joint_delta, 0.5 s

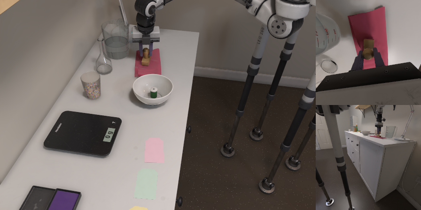R joints 80 105 -96 92 -81 89 -49, 678 -334 906, -7 -11 -99, -86 51 0, 28. Torso joints 586. Camera 1265 575 1575, -44 -60 -67, -82 57 2

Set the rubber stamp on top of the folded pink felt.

R500500500500500500500528
